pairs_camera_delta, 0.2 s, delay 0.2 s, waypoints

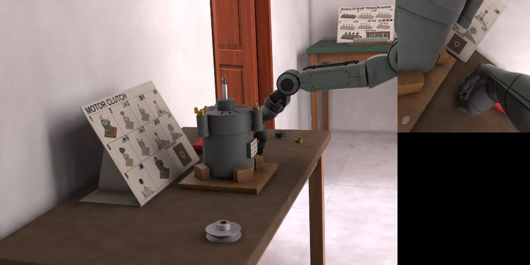R 173 70 1829, 7 97 24, -90 -4 43, 8, tips 19 40 149, 31 66 150, 8 68 150, -13 49 73. Camera 539, -7 -97 -24

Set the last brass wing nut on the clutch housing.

position x=-3 y=-19 z=-5 rotation rx=+0.1 ry=+0.0 rz=+0.1 grip=-8 thumb thumb_x=+2 thumb_y=+15 thumb_z=-5 index index_x=-2 index_y=-7 index_z=-2 middle middle_x=+0 middle_y=-7 middle_z=-3 ring ring_x=+0 ring_y=+1 ring_z=-4
